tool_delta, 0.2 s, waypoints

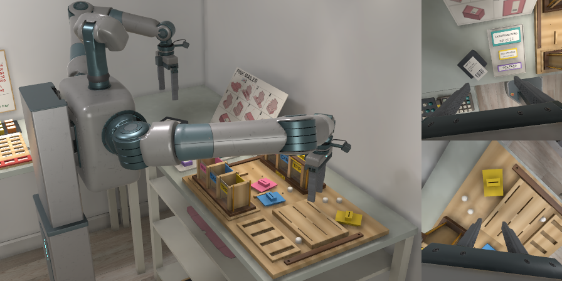R 346 944 1478, -1 100 0, -53 0 -85, 58. L -188 771 2008, 0 100 0, 46 0 -89, 128. Base. Camera 1040, -1 45 89, 100 1 0

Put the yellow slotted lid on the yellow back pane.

R568492516500501487500 L500500500500500500500 B500500500
